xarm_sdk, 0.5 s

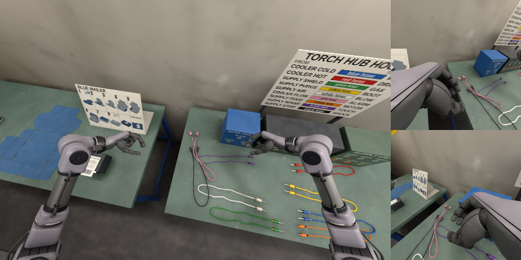R 422 -243 278, -29 63 -72, 95 27 -14, 22, tips 15 28 124, 22 66 125, 5 66 125, -11 40 66, -27 38 60. L 422 243 278, -29 -63 -72, -95 27 14, 23, tips 15 -28 124, 22 -66 125, 5 -66 125, -11 -40 66, -27 -38 59. Base. Head 0 64. Camera 222 0 873, 44 0 -90, 0 -100 0
right.set_servo_cartesian([421.7, -243.0, 277.9, -168.8, -42.6, 98.0])
right.set_gripper_position(197)
right.move_thumb(14.9, 28.5, 124.0)
right.move_index(22.1, 65.7, 125.1)
right.move_middle(5.0, 65.7, 125.0)
right.move_ring(-11.3, 40.3, 66.1)
right.move_little(-27.1, 37.8, 59.5)
left.set_servo_cartesian([422.1, 243.1, 278.5, 168.9, -42.9, -98.1])
left.set_gripper_position(202)
left.move_thumb(15.0, -27.8, 124.4)
left.move_index(22.1, -65.6, 125.5)
left.move_middle(5.0, -65.7, 125.4)
left.move_ring(-11.3, -40.0, 66.1)
left.move_little(-27.1, -37.7, 59.2)
base.move(0.0, 0.0, 0.0)
head.move(0.0, 63.9)

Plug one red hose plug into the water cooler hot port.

right.set_servo_cartesian([419.7, -303.7, 248.3, -169.6, -39.9, 97.1])
right.set_gripper_position(195)
right.move_thumb(14.9, 28.3, 124.0)
right.move_index(21.9, 65.9, 125.3)
right.move_middle(5.0, 65.1, 125.1)
right.move_ring(-11.2, 40.2, 65.4)
right.move_little(-26.8, 37.8, 58.8)
left.set_gripper_position(205)
left.move_thumb(14.9, -27.5, 124.4)
left.move_index(22.5, -65.6, 125.5)
left.move_middle(5.0, -65.8, 125.4)
left.move_ring(-11.4, -40.0, 65.6)
left.move_little(-27.4, -37.8, 59.0)
base.move(0.0, -0.1, 0.0)
head.move(0.1, 63.9)
